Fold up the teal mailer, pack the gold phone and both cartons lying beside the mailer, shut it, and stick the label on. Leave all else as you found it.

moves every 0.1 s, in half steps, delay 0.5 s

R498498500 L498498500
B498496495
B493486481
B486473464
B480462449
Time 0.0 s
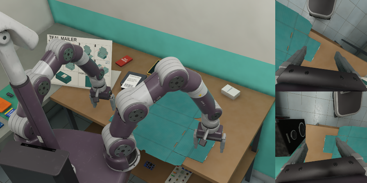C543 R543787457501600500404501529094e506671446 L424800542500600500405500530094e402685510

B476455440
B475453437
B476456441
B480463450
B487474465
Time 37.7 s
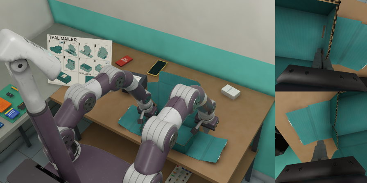C543 R551807493505597523416492554000e522701442 L482827534511598516416500555007e450713496

R510578492503498517500
R500554500502500511500
R498518502
hold
hold
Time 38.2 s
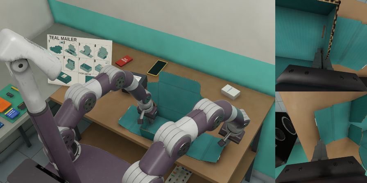C543 R568813480488596525418476552000e535711434 L482827534511598516416500555007e450713496

hold
hold
R499500504
R499500506
hold
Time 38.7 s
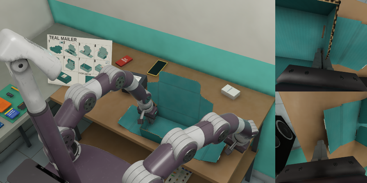C543 R570824479479594526420468551000e539725433 L482827534511598516416500555007e450713496

hold
R488506508506500509500
R477512512512500519500
R473504513510498519500
R474488517508500512500
R467466522
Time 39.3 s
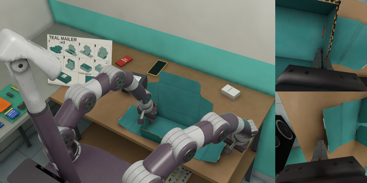C543 R570824480479594526420468551000e539725433 L482827534511598516416500555007e450713496

R458452524
R455442527498498500500
R451444531498498500510
R448452532501500504500
R448464534505500507531
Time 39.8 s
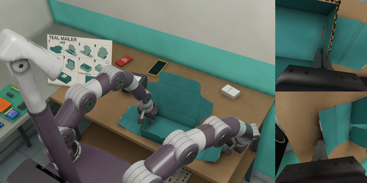C543 R566824482469589533425456549000e540729432 L482827534510598516416500555006e450713497

R452478533504498509500
R457488530504500509522
R457498530
R455502529500500500500
R453502529495498493500
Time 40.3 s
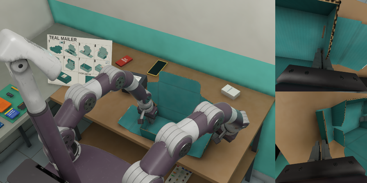C543 R554810489468589534425455548009e534713436 L482827534510598516416500555006e450713497

R453504529491500486500
R460510526480500477500 L496514499
R469514522474498468500 L496510499
R478520516471498461500 L496508499
R488526510473500455497
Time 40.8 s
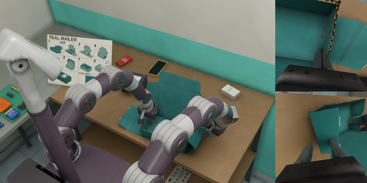C543 R542807497464586536427450547058e528710440 L482827534511598516416500555006e450713497

R497530505482500449500
R502528502495500446495
R507528497509498449500
R509528496518496455492
R511524496523492458500
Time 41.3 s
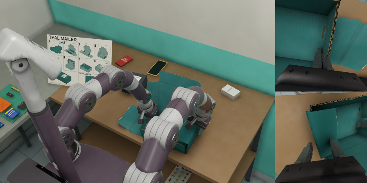C543 R532810503485597519418477553058e515706450 L482827534510598516416500555006e450713496

R514520493525490458487
R515514489526490463500
R513510486523492470490
R513510484512496482489
R512512484502502490500
